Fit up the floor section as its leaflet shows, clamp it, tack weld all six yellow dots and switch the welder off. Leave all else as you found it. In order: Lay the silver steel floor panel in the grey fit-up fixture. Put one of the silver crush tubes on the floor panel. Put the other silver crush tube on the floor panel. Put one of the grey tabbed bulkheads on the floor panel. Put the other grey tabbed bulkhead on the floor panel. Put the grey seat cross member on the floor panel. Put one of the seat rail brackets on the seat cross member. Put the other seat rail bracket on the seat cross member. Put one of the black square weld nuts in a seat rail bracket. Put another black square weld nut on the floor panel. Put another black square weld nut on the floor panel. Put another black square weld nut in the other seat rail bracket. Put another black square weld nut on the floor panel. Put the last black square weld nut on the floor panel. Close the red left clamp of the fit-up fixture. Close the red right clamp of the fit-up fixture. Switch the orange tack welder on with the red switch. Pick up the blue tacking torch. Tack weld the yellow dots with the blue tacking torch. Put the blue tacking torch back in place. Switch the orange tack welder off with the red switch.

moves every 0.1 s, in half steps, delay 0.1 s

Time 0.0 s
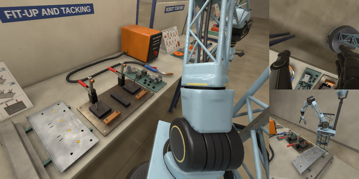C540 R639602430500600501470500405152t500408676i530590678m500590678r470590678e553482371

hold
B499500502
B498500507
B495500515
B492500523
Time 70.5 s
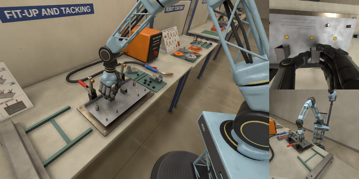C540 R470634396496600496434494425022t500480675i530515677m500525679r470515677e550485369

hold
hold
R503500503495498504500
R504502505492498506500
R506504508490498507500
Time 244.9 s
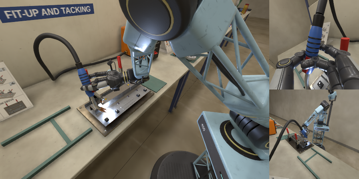C540 R445600376403517482487531594000t500463680i530520677m500479631r470513675e512501313

hold
hold
Rm500497502
Rt500518496m500494499
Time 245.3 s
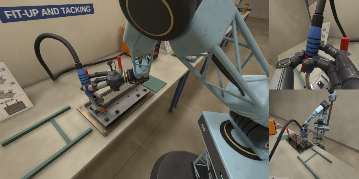C540 R445600376403517482487531594000t500463680i530520677m500480634r470514676e512501313

Rt500518497m500494499
Rm500494499
Ri500488497m500497502
Rt500518497m500496491
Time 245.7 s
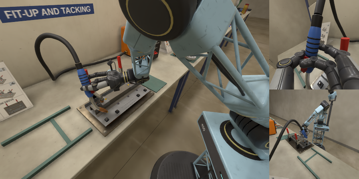C540 R445600376403517482487531594000t500463681i530519677m500473633r470514676e512501313

Ri500489497r500492497
Rt500517497
Rt500517498i500488496
hold
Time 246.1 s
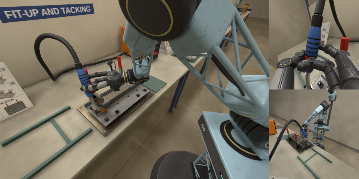C540 R445600376403517482487531594000t500463681i530519677m500471624r470514676e512501313

hold
hold
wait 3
R498482501
R499462503500500500500
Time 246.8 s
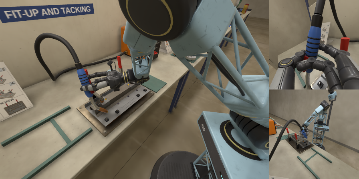C540 R445600376403517482487531594000t500463682i530519677m500471624r470515676e513501313

R500434509500502500500
R499416513497506499500e559436476
R497404523496512500500e568430472
R499406531496518500500e575430471
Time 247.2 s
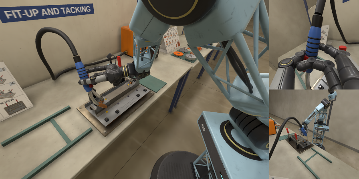C540 R445587379403518486492532594000t500463682i530520677m500471624r470514676e524489309

R501422550493528499500e567440474
R503448566490538498500
R505474575488544497500
R508492577489546496500
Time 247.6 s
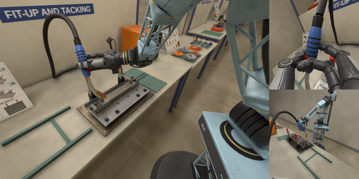C540 R445574390402520506514538592000t500463682i530520677m500471624r470514676e535480305

R513500578489548496500
R517506573489548496500e500502465
R520520570489548496500e485514461
R522534565489546496500e470526463
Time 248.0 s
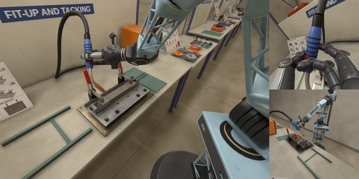C540 R448575406410526535543544578000t500464682i530520678m500471624r470515676e536480299

R517544547492536497500e464532472
R512542527497522499500e460534479
R509540516500512500500e453540479
R506542513499510498500e442558463
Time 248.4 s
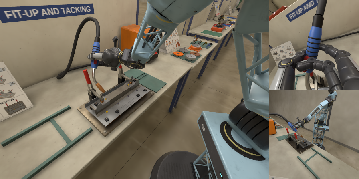C540 R451583415420530552560547564000t500464682i530520678m500471624r470515676e529486295

R506540513499510498500e430578446
R504538509500508500500e428590438
R503528507e445570455
Re470540476
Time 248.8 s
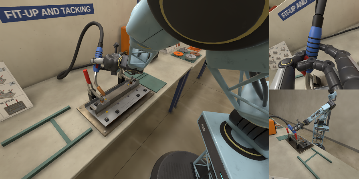C540 R453592417424532557565548559000t500464682i530520678m500471624r470515676e516501286

hold
R502498499
hold
hold
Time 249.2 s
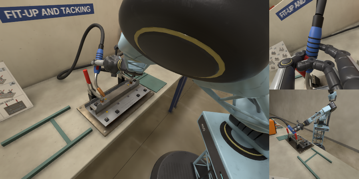C540 R453593417425532557565548559000t500464682i530520678m500471624r470515676e515503285

hold
hold
R509482496
R523470497499494498500
R545470513498482496500e527452545
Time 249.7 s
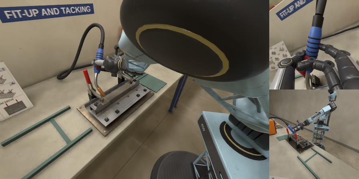C540 R454590417424532557565547560000t500464682i530520678m500471624r470515676e517500285

R561482534495472494500e519454588
R570496548492466493500
R568496549492464493500
R567498547492466493500
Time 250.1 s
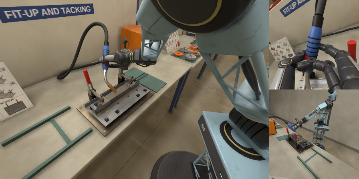C540 R467588424417538540555547569000t500464682i530521678m500471624r470515676e521492305

R563500548491466491500
R564502546491466491500
R565502548492464493500e500510614
R563502548492464493500
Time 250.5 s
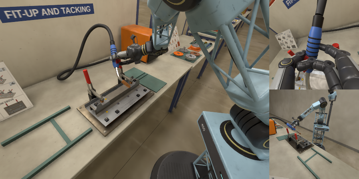C540 R479589433413545519542548577000t500464682i530521678m500471624r470515676e523491327

R564502550492464493500
R567500551491462491500
R569502552491462491500e508538615
R571504556489462490500e508546617
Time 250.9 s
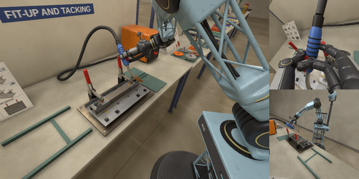C540 R492590443414551497526550583000t500464682i530521678m500471624r470515676e524496349

R575508561488462488500e513552621
R580514567486466482500e516558620
R582526575481472473500e516568613
R577540579480482465500e525560605
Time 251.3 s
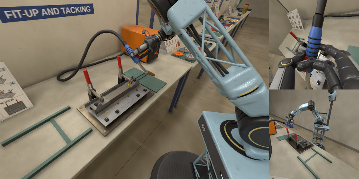C540 R508593456425560474516555582000t500464682i530521677m500471624r470515676e527508372

R570552583479494457500e542538595
R565560581480502456500e554526586
R560564580483504457500e543544582
R556570580485502461500e541558582
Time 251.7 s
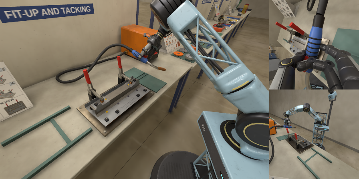C540 R522605472445575465533559574000t500465682i530522678m500471624r470515676e535516390

R553574579487500466500e537572582
R553572579492500473500
R554572577498498475500
R551570576504498479500
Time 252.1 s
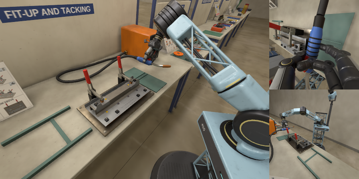C540 R533620488462583459546555570000t500465682i530522678m500471624r470515676e542532406

R552568577512498482500
R553562579520498487500e517558532
R554558577527498488500
R551556576533498490500
